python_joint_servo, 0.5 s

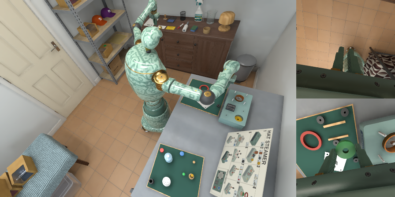R joints 97 58 -85 90 -128 116 -46, 514 -363 130, -1 1 -100, 64 -77 -1, 45. L joints 89 85 -55 70 144 -154 -95, 364 659 233, -1 0 -100, 62 -78 -1, 11. Torso joints 319. Base. Camera -110 -863 1072, 4 58 -81, 92 -34 -19
right.servo_j([1.691, 1.018, -1.485, 1.577, -2.241, 2.024, -0.810])
right.gripper.move(0.045)
left.servo_j([1.558, 1.480, -0.958, 1.214, 2.509, -2.682, -1.652])
left.gripper.move(0.011)
torso.move(0.319)
base.move(0.000, 0.000, 0.000)

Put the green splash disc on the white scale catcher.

right.servo_j([1.751, 0.920, -1.561, 1.038, -2.230, 1.995, -1.235])
right.gripper.move(0.038)
